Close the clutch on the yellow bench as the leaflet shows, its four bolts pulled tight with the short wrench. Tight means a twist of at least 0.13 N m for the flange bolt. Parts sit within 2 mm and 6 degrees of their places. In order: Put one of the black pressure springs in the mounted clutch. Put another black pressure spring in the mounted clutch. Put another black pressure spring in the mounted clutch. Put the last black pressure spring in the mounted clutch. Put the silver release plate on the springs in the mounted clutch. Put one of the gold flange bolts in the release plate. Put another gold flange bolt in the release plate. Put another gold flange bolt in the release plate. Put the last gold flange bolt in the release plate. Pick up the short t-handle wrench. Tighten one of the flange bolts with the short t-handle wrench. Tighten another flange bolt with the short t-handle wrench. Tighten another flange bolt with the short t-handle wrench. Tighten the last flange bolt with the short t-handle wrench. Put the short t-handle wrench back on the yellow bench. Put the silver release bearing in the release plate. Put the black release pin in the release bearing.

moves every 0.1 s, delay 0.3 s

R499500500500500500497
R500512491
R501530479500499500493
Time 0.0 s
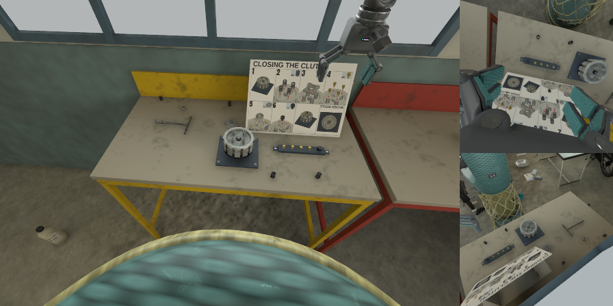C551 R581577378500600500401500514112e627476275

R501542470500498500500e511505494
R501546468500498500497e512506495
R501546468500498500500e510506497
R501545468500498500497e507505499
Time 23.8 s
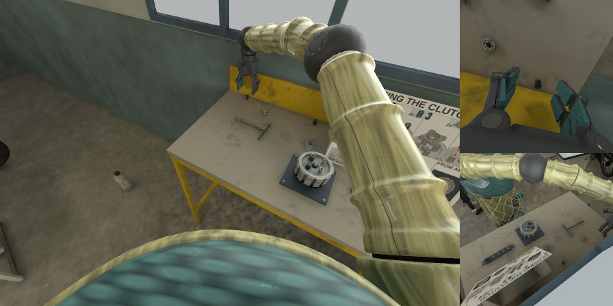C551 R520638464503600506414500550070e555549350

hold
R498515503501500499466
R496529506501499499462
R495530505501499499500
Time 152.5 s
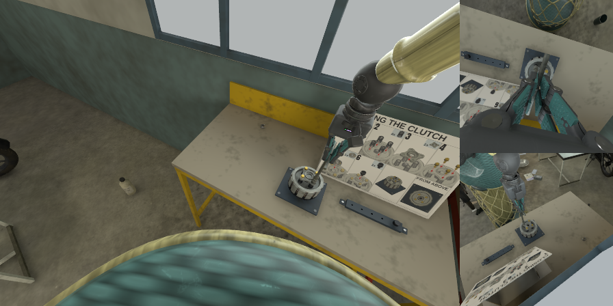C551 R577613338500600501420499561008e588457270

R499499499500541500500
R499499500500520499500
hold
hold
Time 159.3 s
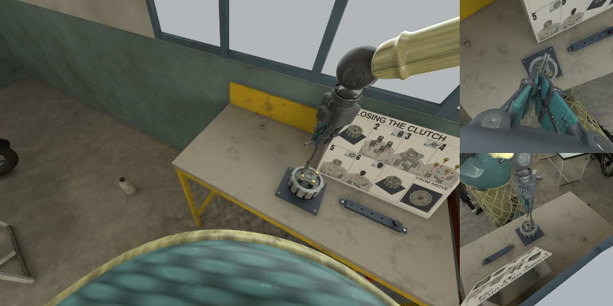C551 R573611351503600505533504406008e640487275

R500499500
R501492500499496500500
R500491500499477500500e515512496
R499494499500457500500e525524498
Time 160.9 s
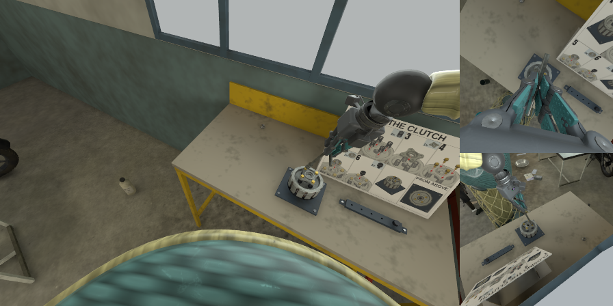C551 R577611341490596527597515483008e668511253

R499502499
R499504499500501499500
R499503500
R499501502
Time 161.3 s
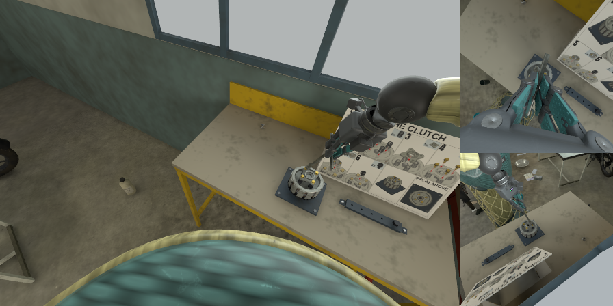C551 R577611340489595528597516484008e670513251

R499500502
R499499502
R498499502
R498499502500499500500
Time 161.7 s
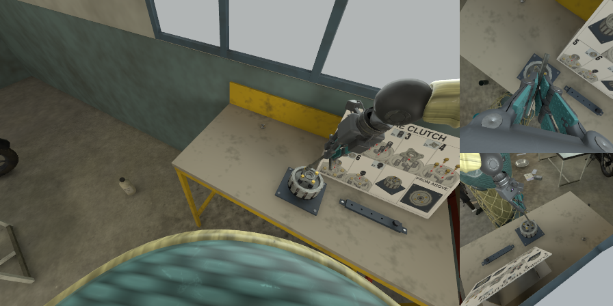C551 R577613340490595528597515483008e669512253

R499500501501494498500
R500500501501489497500
R500499501501487496500
R499499501502489496500e501503500
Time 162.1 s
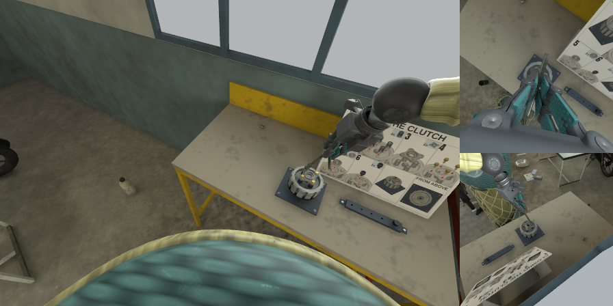C551 R577612341490596528598515484008e668511254

R499500500501498499500
R499500501500508502500
R500499501500513504500
R499499501500514504500
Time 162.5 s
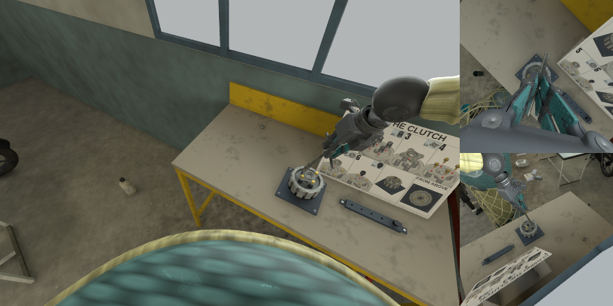C551 R577612341490596527599510501008e668512254

R499500500500513503500
R499500500500513503500
R500499501500514504500
R500499501500512503500
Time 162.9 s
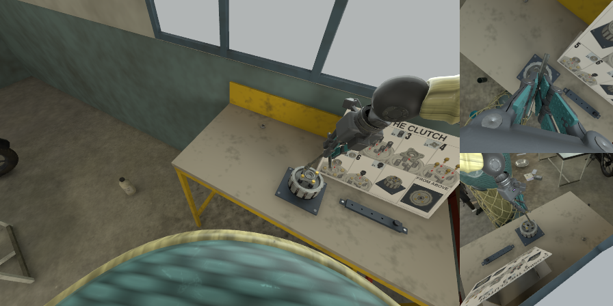C551 R577612341490596527598514485008e668511254

R499499501500502500500
R499499502501492497500e502503502
R499500502501487496500
R499500502501487496500
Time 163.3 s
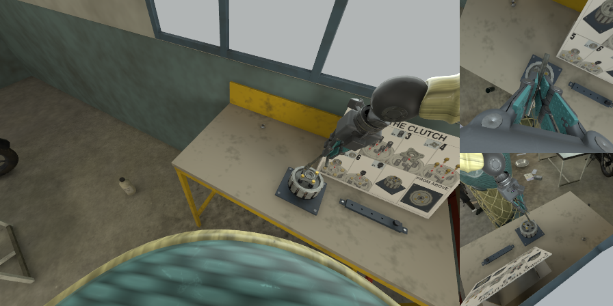C551 R577612341490596527592519466008e667510255

R499500503499492497500
R498500505497498498500
R497501507496500498500
R497501509495500497500
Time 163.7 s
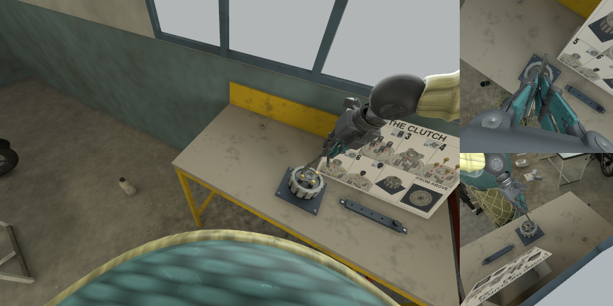C551 R576612342491596526597515481008e667510256

R497502511493500497500
R496503512492501497500
R496504512492501496500
R496506512493500496500
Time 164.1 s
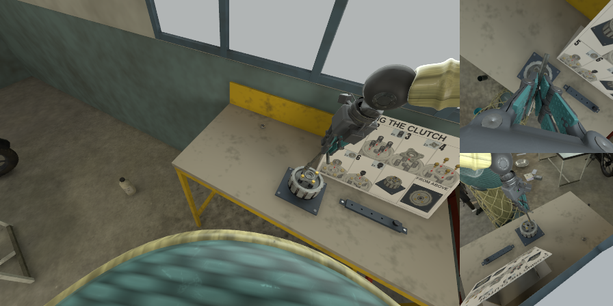C551 R576612345493598519598510483008e663507262

R496507510494500497500
R497508507496500498500
R499508504
hold
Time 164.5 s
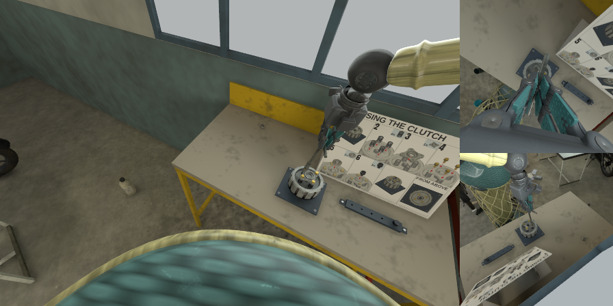C551 R574611350498600506598503482008e655502272

hold
R501499500
R501492501500497500500
R500491501500478500500e509510497
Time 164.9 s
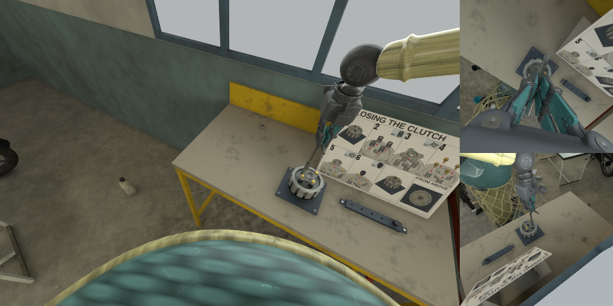C551 R573611352500600502598501482008e652501276

R500494498501461500500e515520498
R506499494504468503500
R513501489507484507500
R517502484509493509500
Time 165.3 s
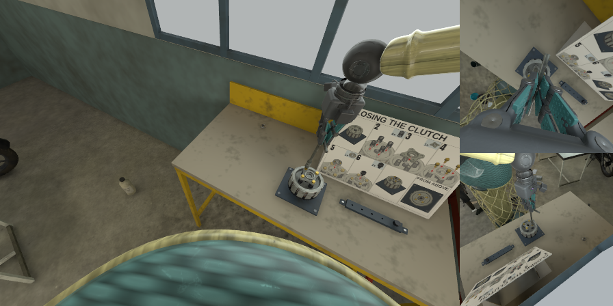C551 R573608352499600502600501496008e654503274

R517502484510495509500
R513503487508495508500
R508504492505496506500
R504504496
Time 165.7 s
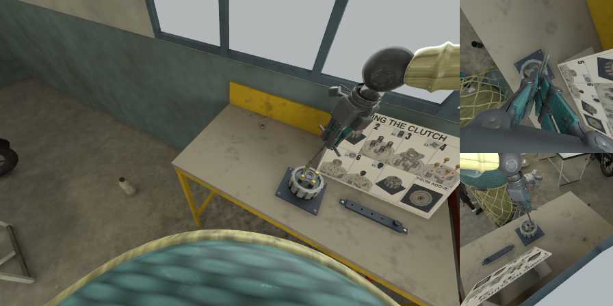C551 R578609348489599511596507528008e667515262

R501502497501500501500
hold
hold
hold
